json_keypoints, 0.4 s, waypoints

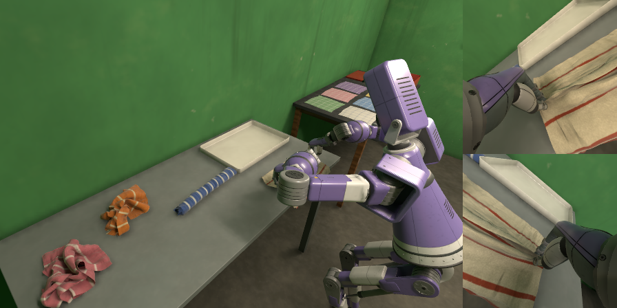R 463 -165 884, 0 0 -100, 100 1 0, 0, tips 14 35 125, 21 49 125, 6 50 126, -13 47 121. L 468 136 885, 1 0 -100, -100 -1 -1, 0, tips 17 -38 125, 21 -51 126, 8 -50 127, -13 -47 121. Base. Camera 20 1061 1702, 53 -64 -56, -75 -66 5
{"right": {"points": [462.3, -165.1, 1004.0, 452.7, -165.4, 884.0, 472.7, -165.3, 884.0], "thumb": [14.3, 35.1, 125.3], "index": [20.7, 49.4, 125.4], "middle": [6.3, 50.5, 125.9], "ring": [-12.8, 46.8, 121.3]}, "left": {"points": [466.5, 136.2, 1005.4, 458.2, 135.9, 885.2, 478.2, 136.1, 885.5], "thumb": [16.7, -37.6, 125.3], "index": [21.0, -51.0, 125.8], "middle": [8.3, -49.9, 126.6], "ring": [-12.7, -46.7, 121.2]}, "base": [0.0, 0.0, 0.000]}

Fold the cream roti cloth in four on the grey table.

{"right": {"points": [460.4, -164.4, 1041.1, 451.9, -165.0, 921.0, 471.9, -164.9, 921.2], "thumb": [19.4, 71.0, 108.4], "index": [18.9, 28.9, 115.2], "middle": [5.2, 39.6, 119.4], "ring": [-12.8, 46.6, 121.1]}, "left": {"points": [463.6, 135.5, 1042.3, 455.9, 135.9, 922.1, 475.9, 135.9, 922.5], "thumb": [19.7, -73.8, 107.2], "index": [19.1, -31.2, 116.6], "middle": [4.7, -38.2, 120.2]}, "base": [0.0, 0.1, 0.000]}
